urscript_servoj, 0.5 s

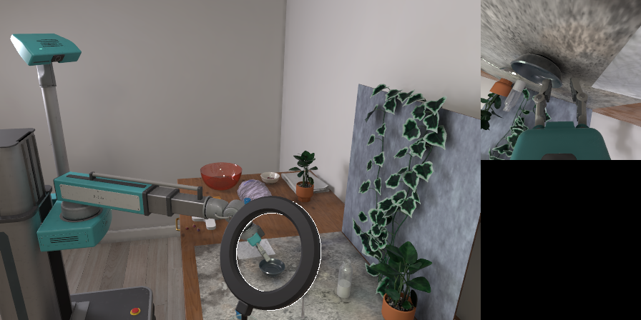R joints 28 70 108 0 -55 -35, 731 -361 36, 51 -27 -82, -2 95 -33, 29. Torso joints 458. Camera 440 -1418 794, 17 92 -34, 98 -18 0
servoj([0.4884, 0.070, 0.108, 0.0026, -0.9549, -0.6023])
rq_move(151)
set_torso([0.458])

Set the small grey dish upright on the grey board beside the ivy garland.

servoj([0.4884, 0.076, 0.115, 0.0002, -1.0069, -0.6016])
set_torso([0.457])
